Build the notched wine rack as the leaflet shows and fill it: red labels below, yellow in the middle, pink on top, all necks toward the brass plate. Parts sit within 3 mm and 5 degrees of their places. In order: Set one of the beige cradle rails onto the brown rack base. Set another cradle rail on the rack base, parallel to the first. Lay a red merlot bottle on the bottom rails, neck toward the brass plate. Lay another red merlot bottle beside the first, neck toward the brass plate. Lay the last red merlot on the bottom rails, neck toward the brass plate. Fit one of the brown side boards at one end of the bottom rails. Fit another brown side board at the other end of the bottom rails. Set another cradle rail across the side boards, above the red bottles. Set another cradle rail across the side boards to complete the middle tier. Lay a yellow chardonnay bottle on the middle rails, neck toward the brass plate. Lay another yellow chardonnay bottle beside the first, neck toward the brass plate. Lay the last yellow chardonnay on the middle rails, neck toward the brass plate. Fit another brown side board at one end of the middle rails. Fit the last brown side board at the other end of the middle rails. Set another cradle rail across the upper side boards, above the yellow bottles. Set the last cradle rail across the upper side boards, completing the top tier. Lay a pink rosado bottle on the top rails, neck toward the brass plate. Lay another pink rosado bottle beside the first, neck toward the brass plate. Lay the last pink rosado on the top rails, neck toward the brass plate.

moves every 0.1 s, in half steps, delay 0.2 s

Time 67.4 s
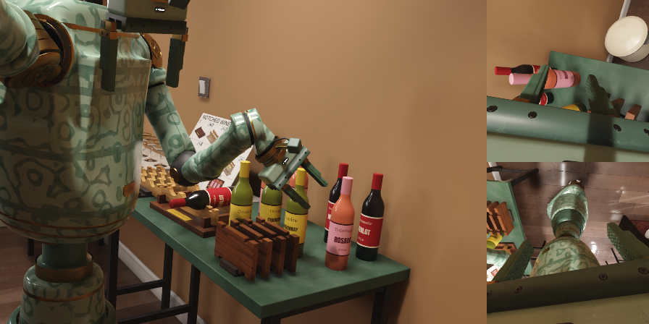C511 R462510440493599514437507423110e419479382 L550564523572568512442569457056e473565562

L569450563488490528500
L569448563489490526500
L571446564489490526500
L569448563487490527500
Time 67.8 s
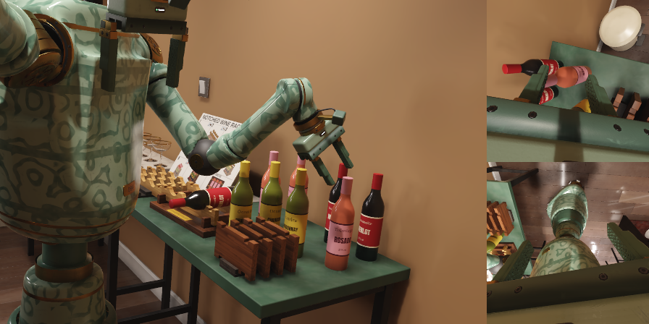C511 R462510440493599514437507423110e419479382 L565554536556582510433552448056e486553555

L564454565486490524500e573402520
L555462570487490522500e562408537
L538478581487492522500
L519496588488494521500
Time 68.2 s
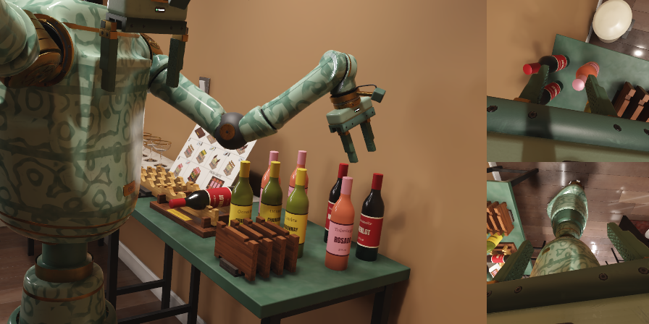C511 R462510440493599514437507423110e419479382 L579544548539592504428533439056e500533558

L502516595488498519500
L490530598488500516500
L482538600488502514500
L480538599490502515500
